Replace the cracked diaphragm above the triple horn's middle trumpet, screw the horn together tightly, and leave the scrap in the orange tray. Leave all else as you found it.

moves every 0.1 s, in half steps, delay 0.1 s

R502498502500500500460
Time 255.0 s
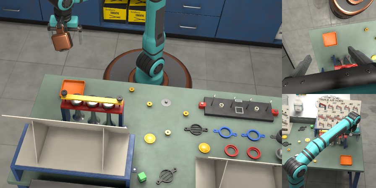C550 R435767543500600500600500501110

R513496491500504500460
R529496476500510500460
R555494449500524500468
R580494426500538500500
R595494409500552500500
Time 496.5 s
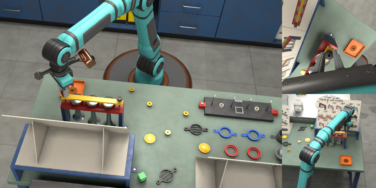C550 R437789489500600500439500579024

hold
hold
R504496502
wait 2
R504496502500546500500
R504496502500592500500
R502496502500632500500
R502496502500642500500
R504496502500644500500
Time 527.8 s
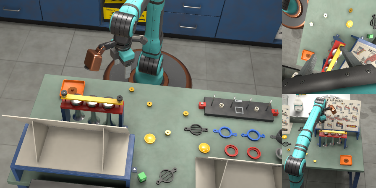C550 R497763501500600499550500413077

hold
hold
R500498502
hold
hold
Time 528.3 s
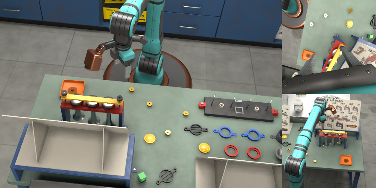C550 R497763502500600500550500413077

done
